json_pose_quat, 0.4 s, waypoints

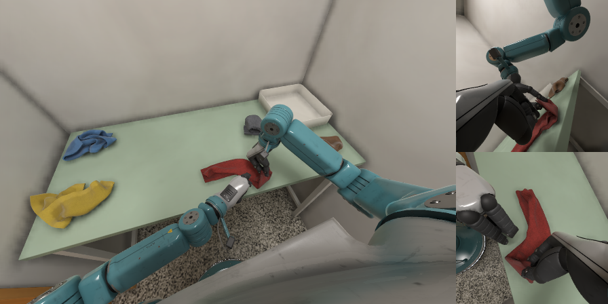R 371 -260 848, -49 -21 -85, 77 35 -53, 0, tips 15 35 125, 21 48 125, 5 48 126. L 345 -187 854, 31 -62 -72, -33 64 -69, 0, tips 21 -44 80, 17 -48 124, 6 -44 75. Base. Head -22 52. Camera 137 -28 1357, 57 -23 -79, -38 -93 0
{"right": {"position": [0.371, -0.260, 0.848], "rotation": [0.153, -0.523, -0.807, 0.231], "gripper": 0.000, "thumb": [0.015, 0.035, 0.125], "index": [0.021, 0.048, 0.125], "middle": [0.005, 0.048, 0.126]}, "left": {"position": [0.345, -0.187, 0.854], "rotation": [0.085, -0.218, 0.902, -0.363], "gripper": 0.000, "thumb": [0.021, -0.044, 0.080], "index": [0.017, -0.048, 0.124], "middle": [0.006, -0.044, 0.075]}, "base": [0.000, 0.000, 0.000], "head": [-0.385, 0.908]}

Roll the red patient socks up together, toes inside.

{"right": {"position": [0.381, -0.255, 0.841], "rotation": [0.205, -0.505, -0.779, 0.310], "thumb": [0.017, 0.060, 0.116], "index": [0.019, 0.034, 0.118], "middle": [0.005, 0.040, 0.122]}, "left": {"position": [0.338, -0.191, 0.854], "rotation": [0.087, -0.212, 0.901, -0.367], "index": [0.017, -0.048, 0.125]}, "head": [-0.382, 0.908]}
